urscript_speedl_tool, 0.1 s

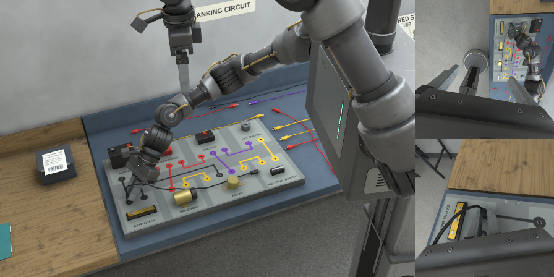R -308 1077 1060, -49 76 -43, -65 0 76, 13. L -83 545 913, 0 100 0, -10 0 100, 110. Base. Camera 1135, -3 63 78, 100 5 0

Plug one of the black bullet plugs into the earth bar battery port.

speedl(in_tool([0.000, 0.000, 0.000, 0.00, 0.00, 0.00]), a=5) # right
rq_move(255) # right
speedl(in_tool([0.000, 0.000, 0.000, 0.00, 0.00, 0.00]), a=5) # left
rq_move(0) # left
set_base([0.000, 0.000, 0.00])
